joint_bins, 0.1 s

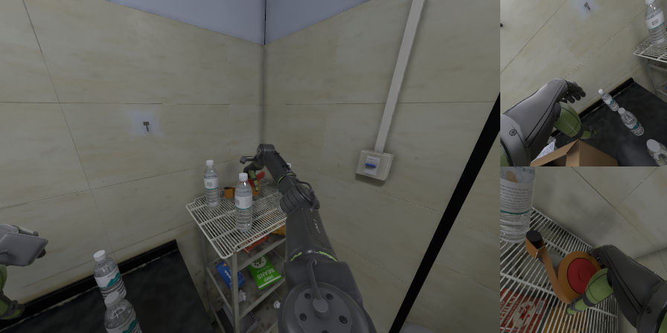R joints 76 75 -40 39 66 -73 -13, 432 -766 1106, -1 1 -100, 87 -50 -1, 96, tips 15 -16 122, 22 109 123, 5 103 126, -13 95 122, -27 96 107. L joints 112 19 -81 112 62 -74 71, 453 -84 1238, 30 -17 -94, -82 46 -34, 68, tips 15 -5 124, 21 -88 125, 4 -88 125, -13 -89 122, -28 -90 109. Torso joints 472. Base. Head -62 19. Camera 68 -87 1482, 44 -83 -34, -88 -47 0

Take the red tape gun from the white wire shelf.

128 128 128 128 128 128 128 243 128 128 128 128 128 128 128 128 128 128 128 128 128 128 128 128 128 128 128 128 128 128 181 128 128 128 128 128 128 128 128 128 128 128 128 128 128 128 128 128 128 128 128 128
